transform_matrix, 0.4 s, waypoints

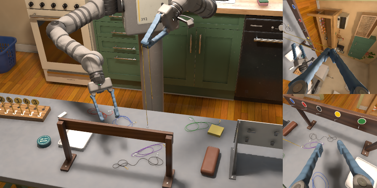R 748 -333 1001, 71 14 -69, 20 -98 0, 50. L 767 -160 1336, 54 -74 -41, 24 -33 91, 0. Camera 1907 -356 1965, -79 12 -60, 18 98 -5
right matrix: 0.680 0.200 0.705 0.748 0.142 -0.980 0.141 -0.333 0.719 0.004 -0.695 1.001; gripper: 0.050
left matrix: 0.807 0.241 0.538 0.767 0.590 -0.329 -0.737 -0.160 -0.001 0.913 -0.408 1.336; gripper: 0.000

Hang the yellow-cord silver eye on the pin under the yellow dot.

right matrix: 0.680 0.200 0.705 0.718 0.142 -0.980 0.141 -0.173 0.719 0.004 -0.695 0.982
left matrix: 0.806 0.240 0.540 0.768 0.591 -0.328 -0.737 -0.160 0.000 0.914 -0.407 1.338
